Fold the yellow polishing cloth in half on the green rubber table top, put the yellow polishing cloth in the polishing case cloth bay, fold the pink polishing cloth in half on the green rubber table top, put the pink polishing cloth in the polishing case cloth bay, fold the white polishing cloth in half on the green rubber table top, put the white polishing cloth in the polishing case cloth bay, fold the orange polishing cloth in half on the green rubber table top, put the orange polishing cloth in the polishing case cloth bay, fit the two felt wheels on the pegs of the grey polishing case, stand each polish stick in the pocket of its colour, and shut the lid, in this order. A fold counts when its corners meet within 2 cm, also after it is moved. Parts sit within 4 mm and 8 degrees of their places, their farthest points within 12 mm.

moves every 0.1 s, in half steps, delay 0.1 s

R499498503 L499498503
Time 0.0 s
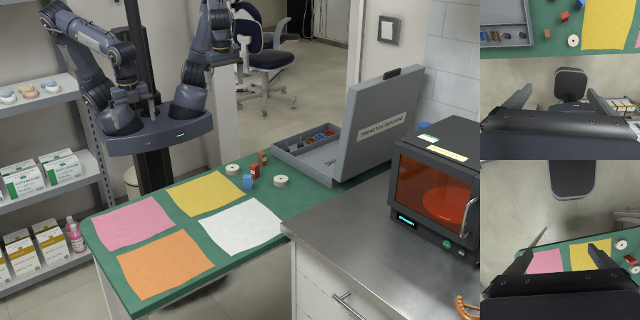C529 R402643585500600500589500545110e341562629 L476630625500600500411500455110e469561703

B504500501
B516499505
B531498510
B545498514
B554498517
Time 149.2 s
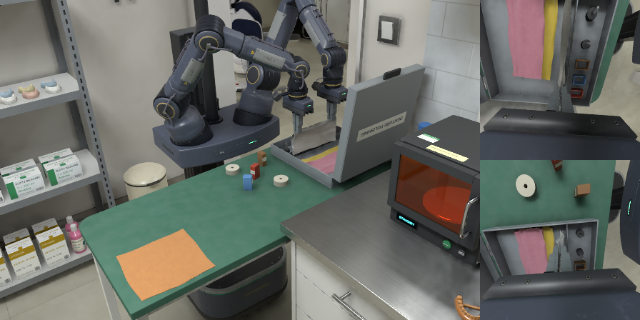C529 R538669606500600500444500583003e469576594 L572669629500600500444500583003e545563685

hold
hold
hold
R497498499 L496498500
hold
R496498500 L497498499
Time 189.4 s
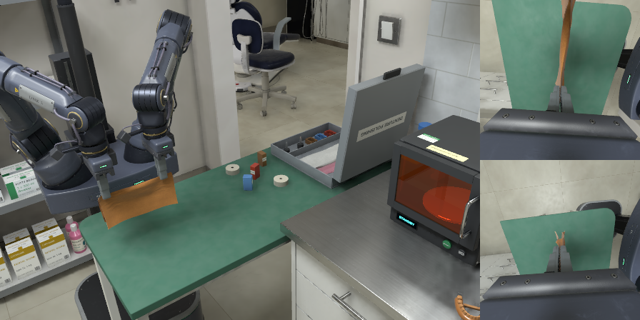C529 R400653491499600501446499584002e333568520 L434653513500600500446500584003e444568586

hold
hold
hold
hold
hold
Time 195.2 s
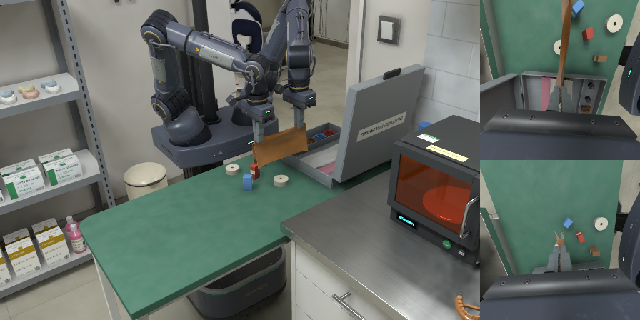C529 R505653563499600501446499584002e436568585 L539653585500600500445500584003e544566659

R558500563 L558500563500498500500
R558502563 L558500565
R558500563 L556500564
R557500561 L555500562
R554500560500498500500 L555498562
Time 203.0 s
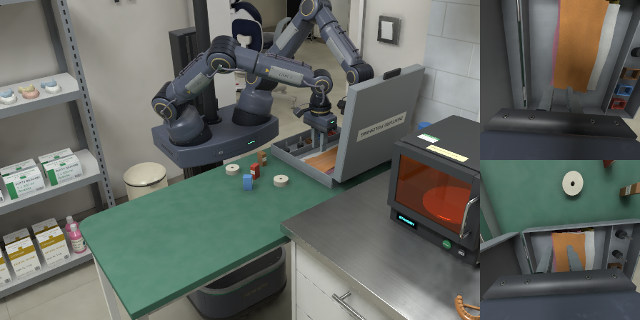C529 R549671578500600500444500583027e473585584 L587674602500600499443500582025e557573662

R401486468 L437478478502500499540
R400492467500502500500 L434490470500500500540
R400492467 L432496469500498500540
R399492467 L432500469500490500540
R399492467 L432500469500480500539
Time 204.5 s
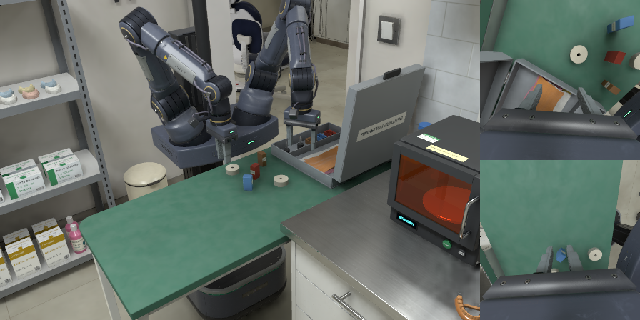C529 R470664551501600500445500584027e413565591 L535670577500600500410500544070e538570643

R401492468 L434504470500474500500
R408492470498502501500 L442512474500476500500
R418494472 L458526480498476501500
R428494477 L474534489498480501500
R441494481 L488538496500488500500
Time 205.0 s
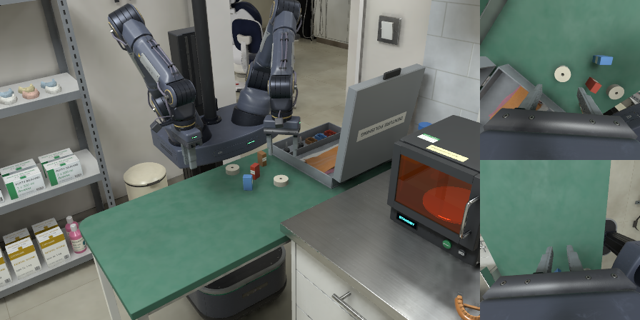C529 R445663543501600500446501584027e405564598 L521674570500600500402500522070e530573634

R454494486 L498532501
R466496490 L501524504
R477496496 L501516504
R489496500
R496498501 L501502502
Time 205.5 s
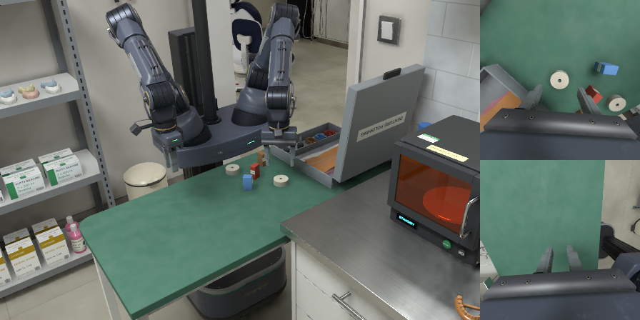C529 R436662539501600500446501584027e404563600 L520681569500600500402500518070e529575631

hold
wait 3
R503498503 L501498504
R504498505 L504498505
hold
hold
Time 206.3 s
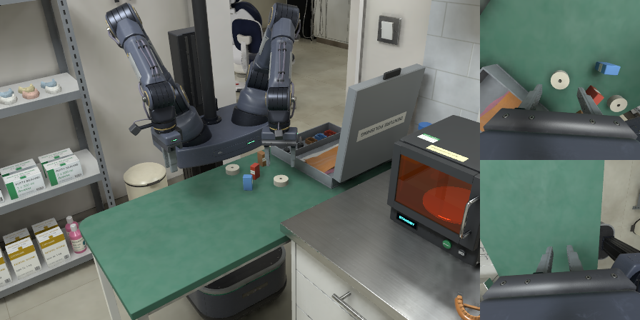C529 R435662539500600500446500584027e404563600 L520682570500600500402500519070e529575631

hold
L500514504500500500495
L501528504
L501538504
L501540504
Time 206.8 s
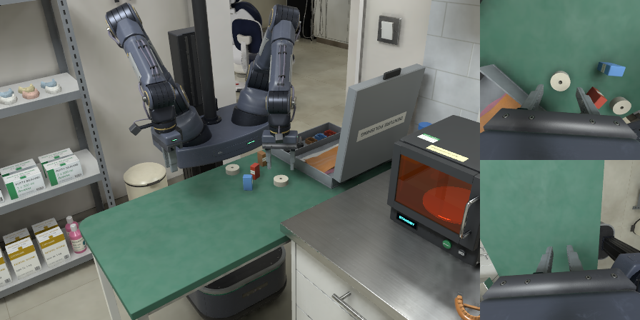C529 R435662539500600500446500584027e404563600 L520687570501600500402500519065e529577629

L501542504498500501500
L501540504
L501536504
L501530502
L501518502
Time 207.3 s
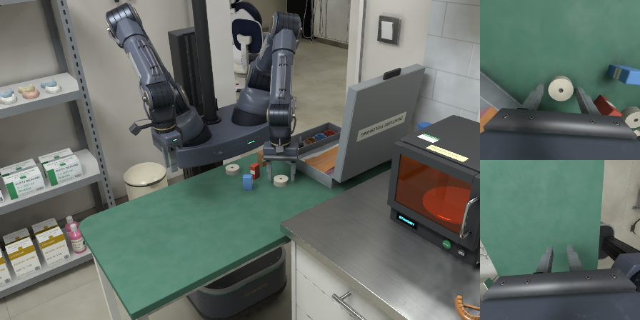C529 R435662539500600500446500584027e404563600 L520697570500600500402500519065e530582624

hold
hold
hold
L501498502500500500495
hold
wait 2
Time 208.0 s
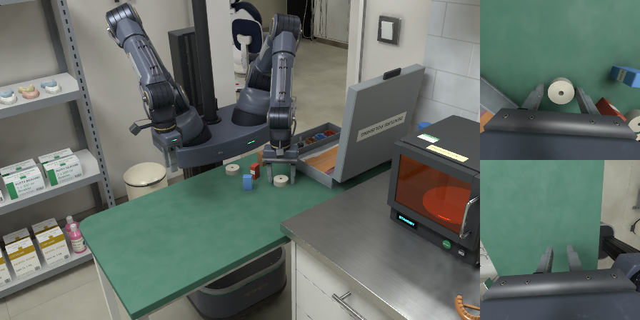C529 R435662539500600500446500584027e404563600 L521698570500600500402500519060e530582623

L500500504500500500495
hold
L501498502500500500495
L501498502
L501498502500500500495
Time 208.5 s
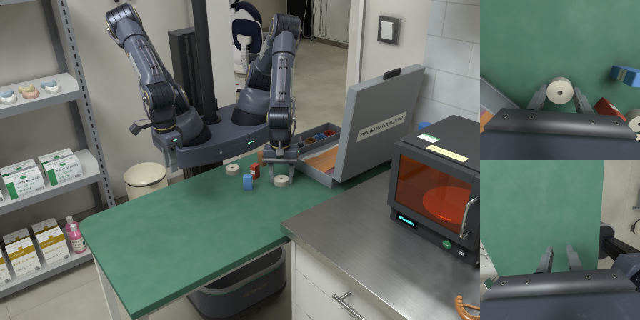C529 R435662539500600500446500584027e404563600 L520698570500600500402500519051e530582623

hold
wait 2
L501490502
L501480502
L499466503
L499454503
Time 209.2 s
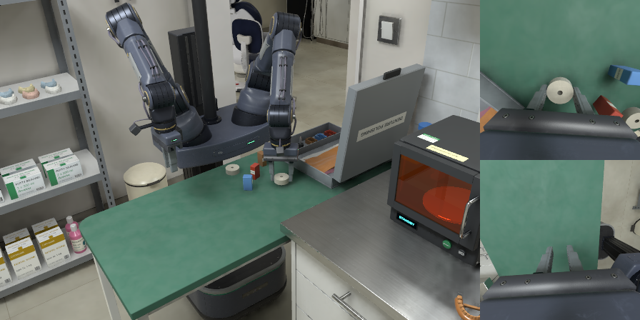C529 R435662539500600500446500584027e404563600 L521694570500600500402500519051e530580625

L501436504
L504430509
L510434526
L518446545
L526468559
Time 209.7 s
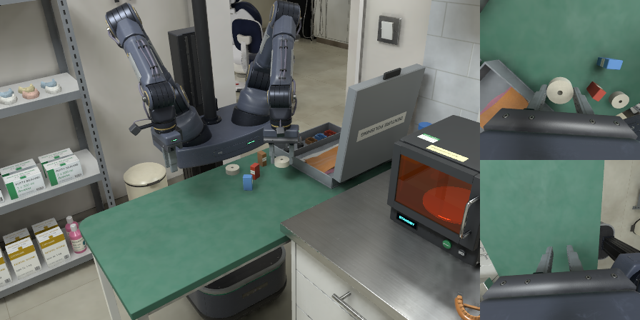C529 R435662539500600500446500584027e404563600 L522679573500600500402500519051e530574634

L531488567
L531498572501500502500
L530498570
L531498572
L531500572
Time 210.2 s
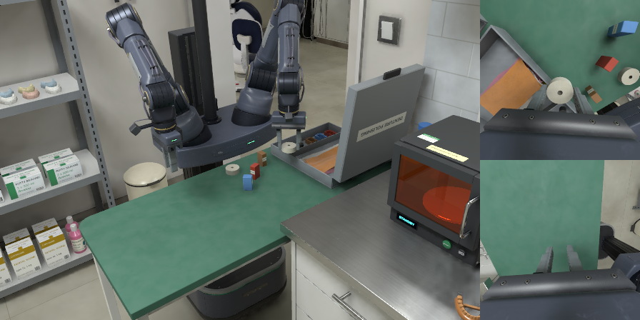C529 R436662539500600500446500584027e404563600 L530677591499600500402499519051e535567648

L532500574
L530500570
L531498572
L530498570
L525500563
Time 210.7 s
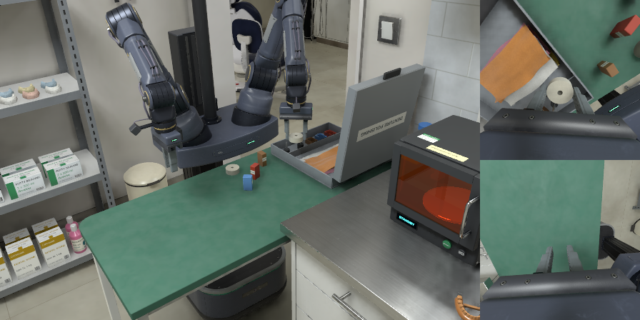C529 R436662539500600500446500584027e404563600 L539677611499600500402499519051e539562667

L520500550
L515500537
L510498526
L505498513
hold
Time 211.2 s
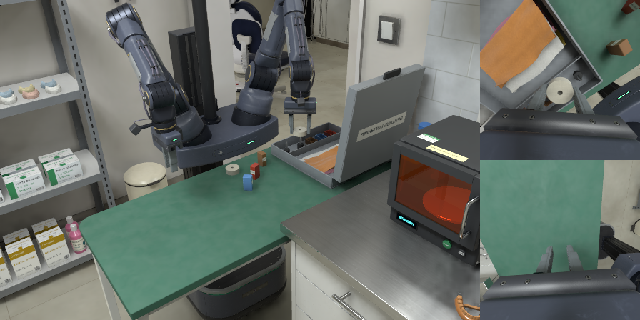C529 R436662539500600500446500584027e404563600 L542677620499600500402499519051e539561674

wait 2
L499500503
hold
L501500508
L502502516
L502506527
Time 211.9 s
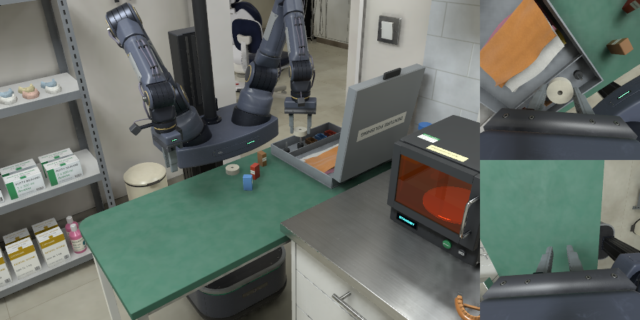C529 R436662539500600500446500584027e404563600 L542677621499600500402499519051e539561675

L504508533
L504508533497500499500
L503512529
L503518523
L502522510
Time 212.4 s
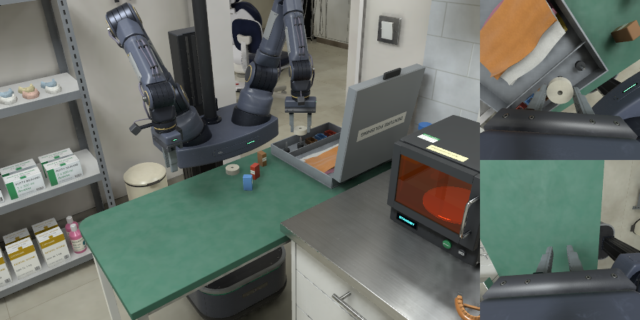C529 R436662540500600500446500584027e404563600 L543680628500600499402500519051e539561679

L500518504
hold
L499502503
hold
hold
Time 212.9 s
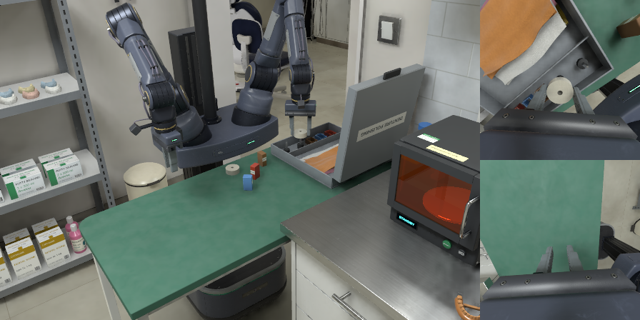C529 R436662539500600500446500584027e404563600 L543683629500600499402500519051e540562676

hold
hold
L500498500
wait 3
L499500503
L499502503
hold
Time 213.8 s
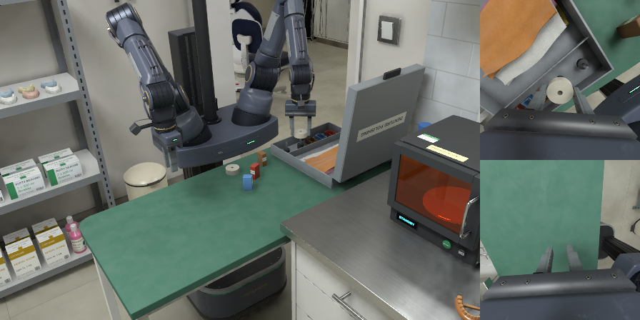C529 R436662539500600500446500584027e404563600 L543683629500600499402500519051e540562676

L501504502
L501506502
L499508503
L498508501
L498508501
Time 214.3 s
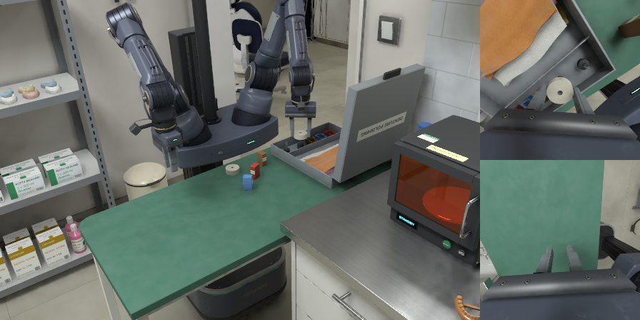C529 R436662539500600500446500584027e404563600 L544685629500600499402500519051e541562674

L501508502
L501508502
L499510503
L499510503502500499500
L499508503
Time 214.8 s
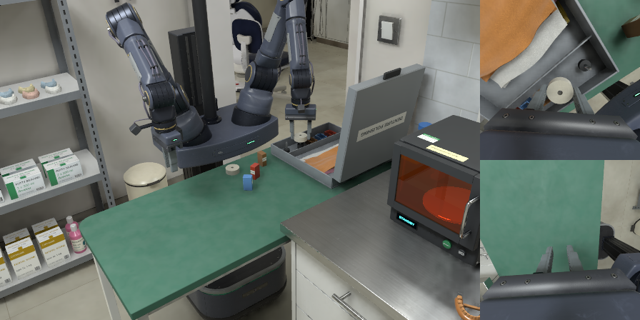C529 R436662539500600500446500584027e404563600 L543688629500600499402500519051e542563670

L500508500
L499508503
L499508503
L499508503
L501508502
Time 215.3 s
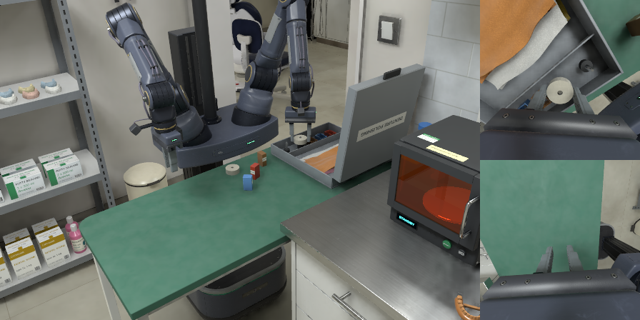C529 R436662539500600500446500584027e404563600 L543690629500600500402500519051e542563667

L501508502
L499508503
L499506503
L499500503
hold
hold
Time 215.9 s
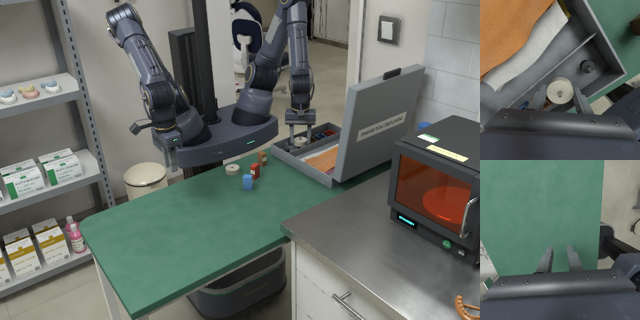C529 R436662539500600500446500584027e404563600 L543692629500600500402500519051e542564666

hold
hold
hold
L501500502500500500510
L501500502500500500507
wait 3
L498498501
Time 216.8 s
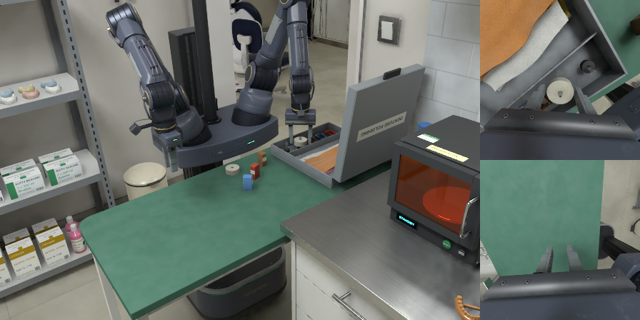C529 R436662539500600500446500584027e404563600 L544692629500600500402500519058e543564666

hold
hold
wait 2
L501490502
L499480503
L499466503
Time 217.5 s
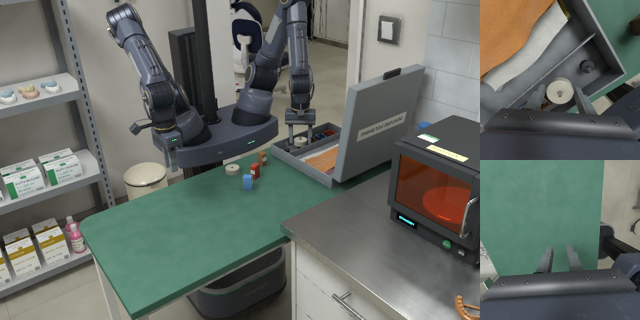C529 R436662539500600500446500584027e404563600 L544690629500600500402500519058e542563668

L499454503
L495442498
L484438493
L460452481
L439472471500500500508
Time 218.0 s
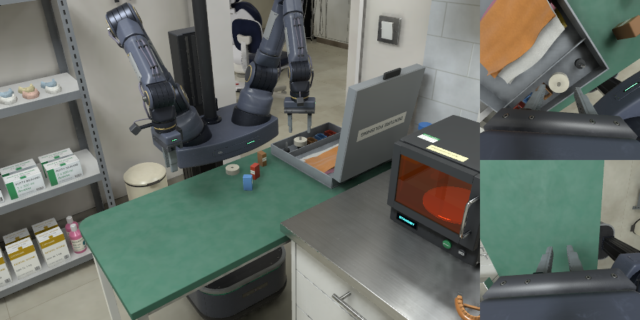C529 R436662540500600500446500584027e404563600 L541677628500600500402500519058e538561681

L427488462
L424496459
L422500460
L422500460
L423500464
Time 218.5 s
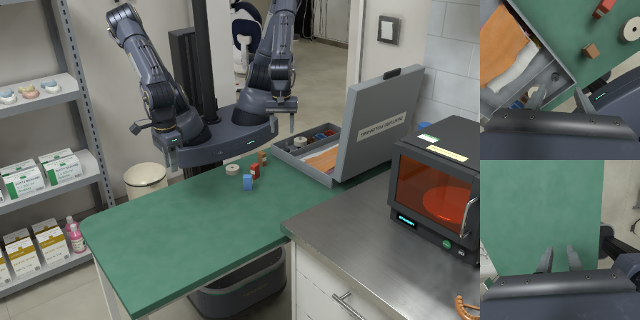C529 R436662539500600500446500584027e404563600 L521675617501600500402501519058e534560669

L422500462
L424500461
L424500459
L424500461
L424500461
